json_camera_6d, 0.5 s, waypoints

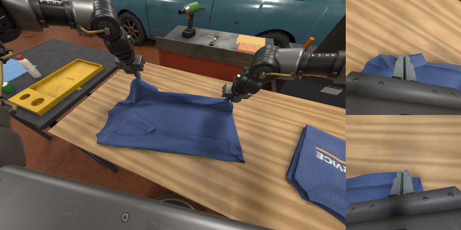R 283 -88 661, 7 14 99, 99 11 -9, 3. L -174 -200 646, 7 25 97, 99 13 -10, 3. Base. Head 12 52. Camera 561, 0 -62 -78
{"right": {"position": [0.283, -0.088, 0.661], "rotation": [0.119, -0.984, 0.134, 0.990, 0.108, -0.088], "gripper": 0.003}, "left": {"position": [-0.174, -0.200, 0.646], "rotation": [0.150, -0.959, 0.240, 0.986, 0.129, -0.104], "gripper": 0.003}, "base": [0.000, 0.000, 0.000], "head": [0.202, 0.899]}

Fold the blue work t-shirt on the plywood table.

{"right": {"position": [0.279, -0.060, 0.652], "rotation": [0.116, -0.990, 0.083, 0.990, 0.109, -0.086], "gripper": 0.003}, "left": {"position": [-0.181, -0.150, 0.625], "rotation": [0.081, -0.965, 0.248, 0.996, 0.068, -0.058], "gripper": 0.000}, "base": [0.000, 0.000, 0.000], "head": [0.201, 0.899]}
